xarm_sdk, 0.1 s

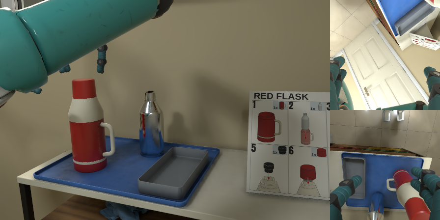R 455 -158 364, -1 1 -100, 0 100 1, 83, tips 0 -49 148, 12 52 148, -12 52 148. L 411 29 258, -8 -83 -55, 71 -44 55, 126, tips 0 75 145, 12 -74 147, -12 -74 147. Base. Camera -249 -568 431, 94 26 -23, 26 -97 -3
right.set_servo_cartesian([455.2, -158.4, 364.4, 179.4, -0.5, -179.9])
right.set_gripper_position(562)
right.move_thumb(0.0, -48.6, 147.7)
right.move_index(11.5, 51.8, 148.3)
right.move_middle(-11.5, 51.8, 148.3)
left.set_servo_cartesian([410.9, 28.6, 257.7, 134.7, 38.8, 26.0])
left.set_gripper_position(850)
left.move_thumb(0.0, 75.1, 145.5)
left.move_index(11.5, -74.0, 146.6)
left.move_middle(-11.5, -74.0, 146.6)
base.move(0.0, 0.0, 0.0)

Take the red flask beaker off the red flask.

right.set_servo_cartesian([455.2, -158.3, 364.4, 179.2, -0.3, -180.0])
right.set_gripper_position(724)
right.move_thumb(0.0, -62.6, 145.9)
right.move_index(11.5, 62.0, 146.1)
right.move_middle(-11.5, 62.0, 146.1)
left.set_servo_cartesian([406.2, 1.4, 240.5, 128.2, 52.1, 34.4])
